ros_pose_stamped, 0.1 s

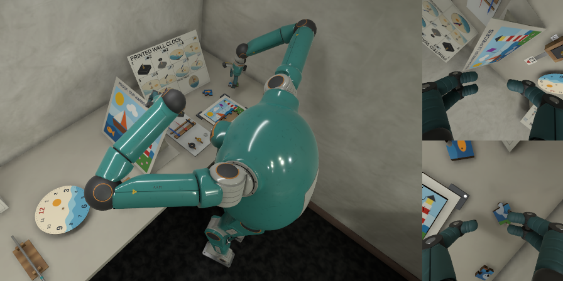R 339 -542 67, 16 -13 -98, 44 -87 19, 46, tips 0 -32 130, 12 30 131, -12 31 131. L 404 102 350, 61 -22 -76, -26 85 -46, 45, tips 0 31 130, 12 -31 131, -12 -31 131. Base. Camera -60 604 1077, 24 -56 -80, -88 -47 7
right_pose: {position: {x: 0.3389, y: -0.5424, z: 0.0670}, orientation: {x: 0.966, y: 0.236, z: 0.063, w: 0.084}}
right_gripper: {position: 0.0457}
right_thumb: {thumb_x: 0.0000, thumb_y: -0.0322, thumb_z: 0.1299}
right_index: {index_x: 0.0115, index_y: 0.0303, index_z: 0.1306}
right_middle: {middle_x: -0.0115, middle_y: 0.0310, middle_z: 0.1308}
left_pose: {position: {x: 0.4044, y: 0.1017, z: 0.3504}, orientation: {x: -0.203, y: 0.915, z: -0.188, w: 0.293}}
left_gripper: {position: 0.0450}
left_thumb: {thumb_x: 0.0000, thumb_y: 0.0315, thumb_z: 0.1299}
left_index: {index_x: 0.0115, index_y: -0.0307, index_z: 0.1311}
left_middle: {middle_x: -0.0115, middle_y: -0.0306, middle_z: 0.1311}
base: {forward: 0.0000, left: 0.0000, turn_left: 0.000}

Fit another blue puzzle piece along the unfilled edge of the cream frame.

right_pose: {position: {x: 0.3445, y: -0.5664, z: 0.0554}, orientation: {x: 0.934, y: 0.355, z: 0.025, w: 0.037}}
right_gripper: {position: 0.0460}
right_thumb: {thumb_x: 0.0000, thumb_y: -0.0323, thumb_z: 0.1299}
right_index: {index_x: 0.0115, index_y: 0.0298, index_z: 0.1306}
right_middle: {middle_x: -0.0115, middle_y: 0.0307, middle_z: 0.1308}
left_pose: {position: {x: 0.4046, y: 0.1016, z: 0.3503}, orientation: {x: -0.203, y: 0.915, z: -0.188, w: 0.293}}
left_gripper: {position: 0.0453}
left_thumb: {thumb_x: 0.0000, thumb_y: 0.0316, thumb_z: 0.1299}
left_index: {index_x: 0.0115, index_y: -0.0309, index_z: 0.1310}
left_middle: {middle_x: -0.0115, middle_y: -0.0308, middle_z: 0.1310}
